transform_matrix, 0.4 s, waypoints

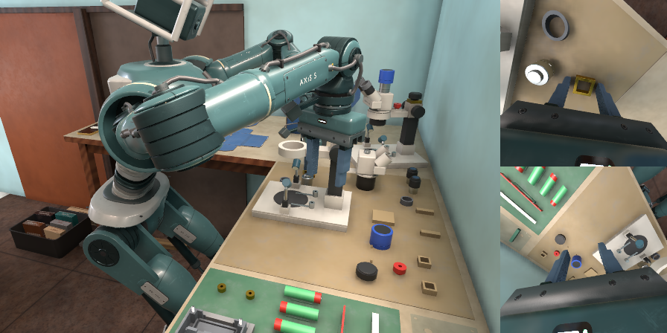R 405 -262 193, 0 0 -100, -73 68 0, 54. L 404 130 13, 0 0 -100, -9 100 0, 48. Base. Camera 325 -852 472, -9 91 -41, 100 10 -1
right matrix: -0.680 -0.734 0.001 0.405 -0.734 0.680 0.004 -0.262 -0.004 0.002 -1.000 0.193; gripper: 0.054
left matrix: -0.996 -0.087 -0.005 0.404 -0.087 0.996 -0.001 0.130 0.005 -0.001 -1.000 0.013; gripper: 0.048
base: 0.000 0.000 0.000

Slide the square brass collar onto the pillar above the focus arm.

left matrix: -0.997 -0.078 -0.005 0.404 -0.078 0.997 -0.001 0.130 0.005 -0.001 -1.000 0.014; gripper: 0.000
